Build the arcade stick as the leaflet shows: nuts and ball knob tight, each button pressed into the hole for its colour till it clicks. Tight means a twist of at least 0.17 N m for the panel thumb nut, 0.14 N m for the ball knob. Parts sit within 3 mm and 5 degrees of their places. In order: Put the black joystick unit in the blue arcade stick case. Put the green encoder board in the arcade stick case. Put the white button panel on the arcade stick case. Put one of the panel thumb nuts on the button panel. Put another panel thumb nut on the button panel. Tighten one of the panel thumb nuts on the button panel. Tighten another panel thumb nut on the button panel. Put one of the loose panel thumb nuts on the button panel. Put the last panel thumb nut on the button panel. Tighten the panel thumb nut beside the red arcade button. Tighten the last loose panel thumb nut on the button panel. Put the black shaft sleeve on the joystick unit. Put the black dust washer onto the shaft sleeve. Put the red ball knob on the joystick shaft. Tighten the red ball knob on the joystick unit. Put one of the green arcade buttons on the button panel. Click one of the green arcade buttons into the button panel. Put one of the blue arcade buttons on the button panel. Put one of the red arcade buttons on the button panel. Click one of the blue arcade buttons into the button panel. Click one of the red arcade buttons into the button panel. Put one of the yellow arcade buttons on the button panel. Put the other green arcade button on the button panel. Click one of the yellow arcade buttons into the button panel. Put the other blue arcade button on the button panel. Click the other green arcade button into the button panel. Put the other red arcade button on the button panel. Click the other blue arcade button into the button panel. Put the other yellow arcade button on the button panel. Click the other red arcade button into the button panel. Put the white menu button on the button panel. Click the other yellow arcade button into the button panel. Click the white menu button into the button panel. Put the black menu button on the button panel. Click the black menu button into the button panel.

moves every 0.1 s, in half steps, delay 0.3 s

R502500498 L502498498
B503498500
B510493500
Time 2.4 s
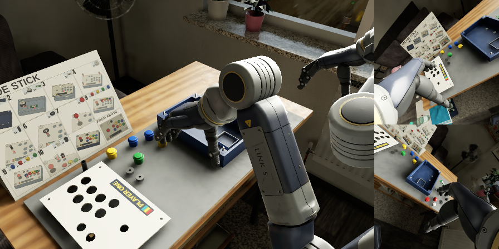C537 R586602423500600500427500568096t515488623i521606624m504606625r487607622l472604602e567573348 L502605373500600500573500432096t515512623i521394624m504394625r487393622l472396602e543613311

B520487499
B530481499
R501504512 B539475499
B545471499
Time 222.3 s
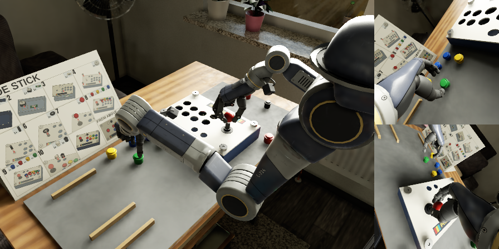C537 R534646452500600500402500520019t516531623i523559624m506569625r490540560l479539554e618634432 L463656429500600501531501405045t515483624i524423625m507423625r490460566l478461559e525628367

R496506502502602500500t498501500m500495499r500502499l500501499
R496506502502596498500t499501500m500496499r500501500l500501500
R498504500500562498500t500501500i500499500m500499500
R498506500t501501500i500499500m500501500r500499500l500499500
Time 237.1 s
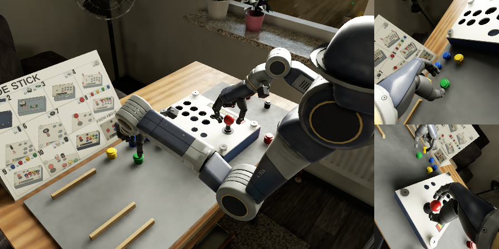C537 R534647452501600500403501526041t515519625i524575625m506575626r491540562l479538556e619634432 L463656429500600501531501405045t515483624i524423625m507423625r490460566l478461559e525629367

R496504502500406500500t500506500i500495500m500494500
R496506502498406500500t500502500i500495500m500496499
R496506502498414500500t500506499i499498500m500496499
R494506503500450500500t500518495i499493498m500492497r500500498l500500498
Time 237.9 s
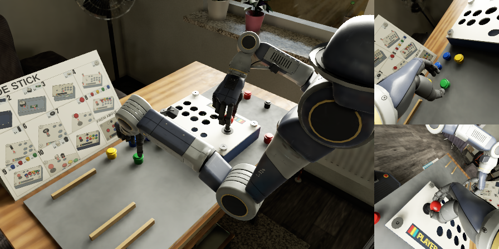C537 R534647453499600501447500415027t516525624i524567625m506568626r490540565l479539559e605626456 L463656430499600500531501405045t515483624i524423625m507423625r490460566l478461559e525629367

R497504504500608502500t501524492m499485495l500500498
R495504505500610500500t502523492i499492498m499486495r500500497l500500498
R497502504500610500500t502521493i499494498m500488496l500500498
R496504502502604500500t502518495i499495499m500489497r500501497l500501498
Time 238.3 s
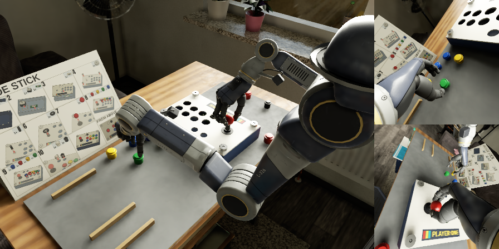C537 R534647452500600500406501465025t515527624i524565624m506568625r490540561l479540555e613632443 L463656429500600501531501405045t515483624i524423625m507423625r490460566l478461559e525629367

R496504502502600500500t501516496m500490497l500501498
R496504502500600500500t501515496i499495499
R496504502500602500500t501514496i499496499r499501499l500501499
R496504500500604500500t501513497i499497499m500491497l500501499
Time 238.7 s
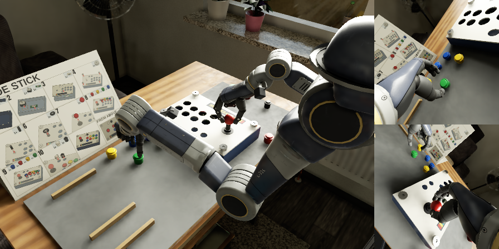C537 R534647452501600500410501543025t515527624i524566625m506569625r491541558l479540553e620634432 L463656429500600501531501405045t515483624i524423625m507423625r490460566l478461559e525629367

R496504500500604500500m500490497r499501499
R496504500502570498500i499496499r500501499
R496504500502528498500t501515496
hold
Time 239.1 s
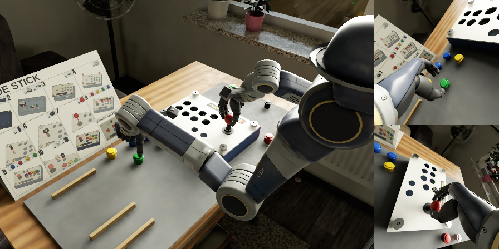C537 R534647453500600500458500591026t515527624i524566625m506569625r490542557l478542551e611633438 L463656429500600500531501405045t515483624i524423625m507423625r490460566l478461559e525629367

Rt502515496
hold
hold
Rt501511497m499492497
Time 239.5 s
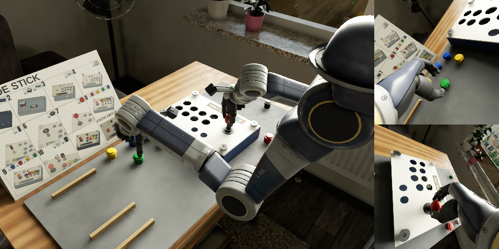C537 R534647453500600501489499599026t515526624i524566625m507569626r490543556l478542551e603631441 L463656429500600501531501405045t515483624i524423625m507423625r490460566l478461559e525629367

R496504500498494500500t500504499i500499500m500497499
R496506502498462500500t500499500i500501500m500501500
R498506502500426498500t500498500i500502500m501502500
R498504500500410498500t499497500i500503500m500504500
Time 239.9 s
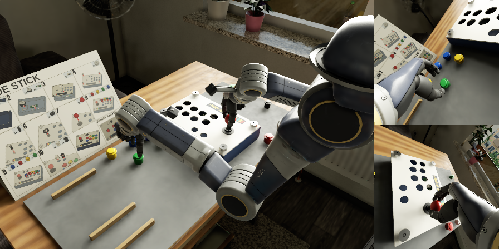C537 R534647453500600500488500599026t516526624i524566625m506569625r490543556l478542551e603631441 L463656429500600501531501405045t515483624i524423625m507423625r490460566l478461559e525629367

R498504500500406500500t499496500i500504500m500504500
R496504500500404502500t499495500i500506500m500504500r500500503l501498502
R494504501500404502500i500506500r500499504l501497503
R494502503502406502500i500504500m500501500r500498507l500499504
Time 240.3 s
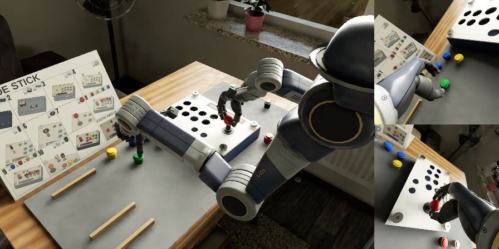C537 R534647453501600499439501579033t516523624i524570625m507572625r490543556l478542551e613633437 L463656429500600501531501405045t515483624i524423625m507423625r490460566l478461559e525629367

R494504503500406502500i500501500r500499504l500499503
R494506503500406500500i500499500r500500504
R496504502500406500500t500505500i500496500m500495500r500500504l501499504
R496504502498406500500i500490500r500499503e489492540
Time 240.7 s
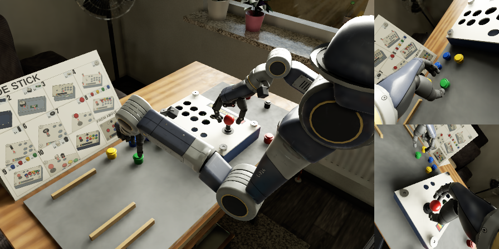C537 R534647453501600500402501519042t515519624i524576625m507575626r490541562l478540555e619634432 L463656429500600501531501405045t515483624i524423625m507423625r490460566l478461559e525629367

R496506502498406500500t500505500i500496500m500494500
R496506502500406500500t500504500i500496500m500495500
R496506500500412500500t499500500i499500500m500499500
R496506502498446500500t500511497i499494499m500495498r500500499l500501499
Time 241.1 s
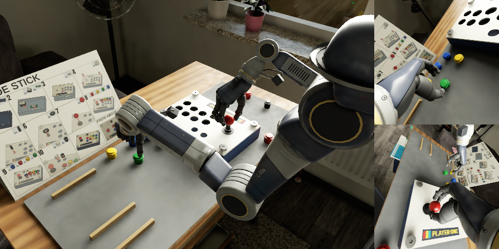C537 R534647453500600501413500451032t515523624i524569625m507571626r490540566l479538559e613632443 L463656429499600501531501405045t515483624i524423625m507423625r490460566l478461559e525628367

R496504502498490498500t501523493i499489497m499490495r500500497l500501498
R498504502500544498500t502530489i499486496m499486494l501500497
R498504502500586500500t502525492i498488497m499488495r500500497l501500497
R498504502500606500500t503521494i498490497m500489496r500500497
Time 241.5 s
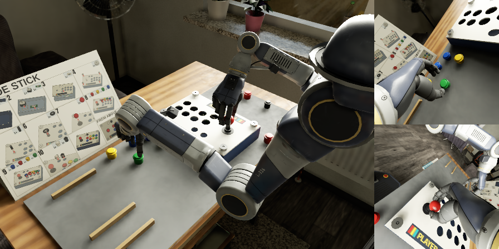C537 R534647453500600500447500415027t516525624i523567625m507568625r490540565l479539558e605626456 L463656430500600500531501405045t515483624i524423625m507423625r490460566l478461559e525628367

R496504502500610500500t503523493i498489497m500487496r500500497l500500498
R494504503502610500500t504524492i499488497r500500497l500500498
R497504504502608500500i499489497m500488496r500500497l500501498
R496504502500604500500t504522493i498490497m500489496l500501498
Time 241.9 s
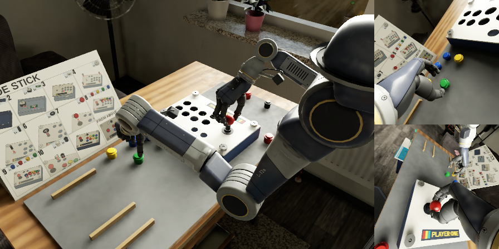C537 R534647452500600500407500463026t514526624i523566625m506568625r490540561l479539555e613631444 L463656429500600501531501405045t515483624i524423625m507423625r490460566l478461559e525628366

R496504502500602500500t503519495i498492498m500490497r500501498
R496502502502600500500t503517495m499491497l500501499
R498504502502600500500t503516496i499492498l500501499
R496504500502602500500i499493498m500492497r499501499
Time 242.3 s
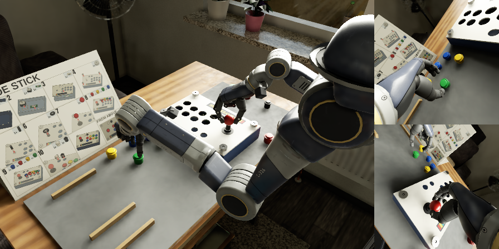C537 R534647453501600499409501541026t515526624i524566625m506568625r490540558l479540552e620634432 L463656429500600501531501405045t515483624i524423625m507423625r490460566l478461559e525628367

R496504500500604500500t502514496
R496502500500580500500t501507498i499497499m500496499
R496502502502538498500t499500500i499500500m499500500r501499501
R496504502500484498500t500499500i500502500m499502500
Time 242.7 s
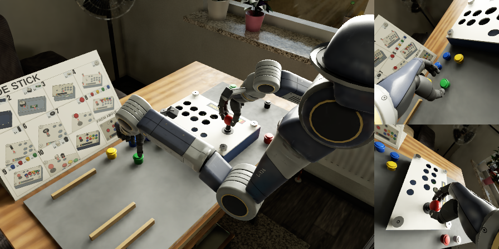C537 R534647453500600500463500593026t516526624i524566625m506567625r490541557l478541551e612633437 L463656429499600500531501405045t515483624i524423625m507423625r490460566l478461559e525628367

R498504502500438498500t500498500i500503500m500503500
R498504500500412500500t500497500i500504500m500504500
R496504500500404500500t500495500i500505500m500505500r500500502l500499502
R494502503500404500500i500505500m500504500l500499503
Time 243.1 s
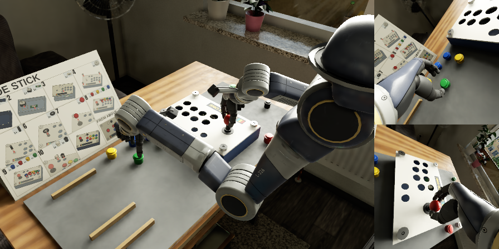C537 R534647453500600500476500597030t516524624i524568625m505569625r491540558l478541551e605631440 L463656429500600501531501405045t515483624i524423625m507423625r490460566l478461559e525628367

R494502503500406500500m501502500r499500504
R494502503500406502500i500501500m501501500r499499504l501499505
R494504503500406502500
R494504503500406502500r500500502l500499504
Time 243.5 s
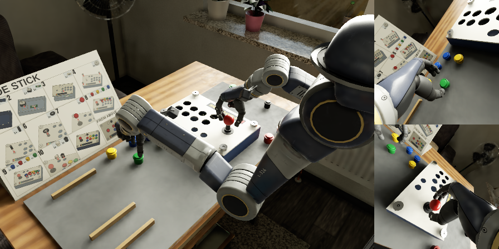C537 R534647453501600499419501558040t515519624i524575625m506574625r491540560l478540554e618634433 L463656429500600501531501405045t515483624i524423625m507423625r490460566l478461559e525628367

R496506502500406502500t500501500m500499500r500501503
R496506502500406500500t500505500i500495500m500495500e490496537
R496504502498406500500
R496504502498406500500i500495500m500495500
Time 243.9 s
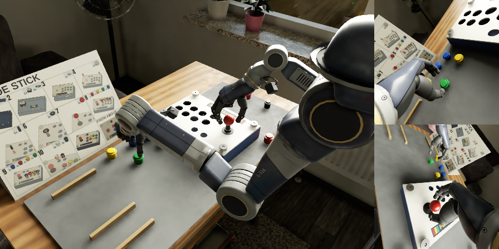C537 R534647453500600500400500491041t515519624i524575625m506575625r490540564l479539558e618633435 L463656429500600501531501405045t515483624i524423625m507423625r490460566l478461559e525628367

R496506502500406500500t499504500i500496500m500495500
R496506502500430498500i500496500
Rt500506499m500497499
R496504502500524500500t501518495i499493498m500493497r500500497l501501498
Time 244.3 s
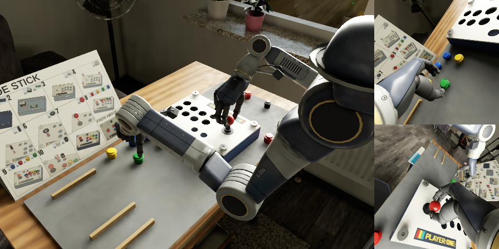C537 R534647453499600500431500428031t516523624i524570625m506569625r490540566l478539559e610630450 L463656430499600501531501405045t515483624i524423625m507423625r490460566l478461559e525629367

R496504502500572500500t502529490i498488496m499488495
R496504502500600500500r500500497l501501497
R496504502500608500500t503528490i498487496m499485494r500500497
R497504504500610500500t503527491l500500498
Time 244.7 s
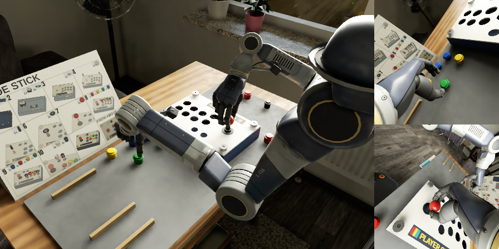C537 R534647453500600501435501424027t515525624i524567625m507568625r490540564l479539558e607627455 L463656430500600500531501405045t515483624i524423625m507423625r490460566l478461559e525629367

R497504504500608500500t504526492r500500497l500500498
R496504502502604500500t503524492i499488497m500486495l500500498
R496504502502602500500t503522493i499489497m500488496r500501497l500501498
R496504502502600500500t503518495i499491498m500490497l500501498
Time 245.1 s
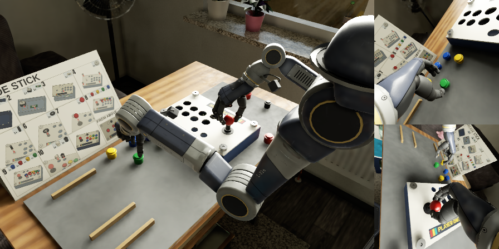C537 R534647453500600499400500496026t514526624i523567625m506568625r490540561l479540555e617633437 L463656429500600501531501405045t515483624i524423625m507423625r490460566l478461559e525629367

R496504502502598500500t503517496i499492498r500501498l500501498
R496504500500598500500t502516496m500490497r500501498l500501498
R496504500500604500500t502515496i499492498m500491497
R496504500502594498500i499493498r499501499
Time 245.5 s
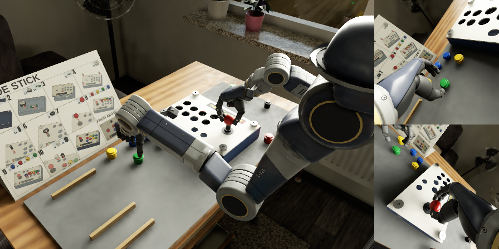C537 R534647453500600500420500559026t515526624i523567625m506568625r490541558l478541553e619634432 L463656429500600501531501405045t515483624i524423625m507423625r490460566l478461559e525629367

R496504500502554498500r499501499
Rt502516496i499492498
Rt502513497i499494499
Rt501512497m500492498r500501500
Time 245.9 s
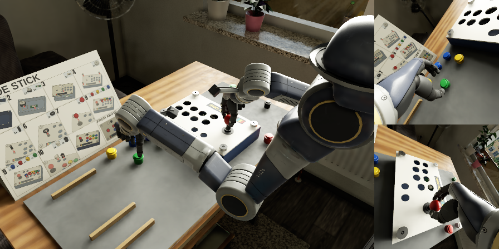C537 R534647453500600500486500599027t515526624i524567625m506568625r490542556l478542551e605631441 L463656430500600500531501405045t515483624i524423625m507423625r490460566l478461559e525629367

Rt501508498i499496499m500495498
R494504503500500500500t500502500i500499500m500499500r500500499
R496504502500490500500t500499500i500501500m500501500r500499500
R496506500500454500500t500498500i500503500m500503500
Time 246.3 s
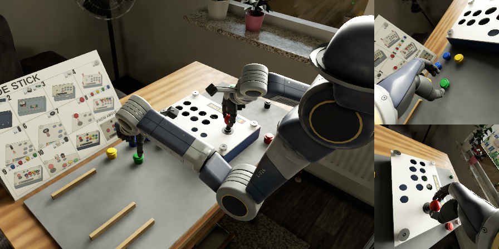C537 R534647453500600500488500599027t516525624i524567625m507568625r490543556l478542551e603630441 L463656429499600501531501405045t515483624i524423625m507423625r490460566l478461559e525629367

R498506500500420498500t500497500i500504500m500504500
R498504500500408498500t499495500i500505500m500506500r500500501l500500501
R496502502500406500500i500505500r500500503l500498504
R494502503500406502500i500503500r500499503l500499503
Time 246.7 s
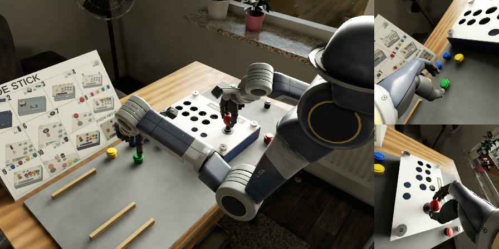C537 R534647453500600500466500594032t516523624i524570625m507570626r490542556l478542551e607632440 L463656429500600501531501405045t515483624i524423625m507423625r490460566l478461559e525629367

R494504503500406502500i500501500r500498506l501498505
R494506503500406502500r500500504l500500503
R496506502500406500500r500500504l500500503
R496504500500406500500r500500502l500500502
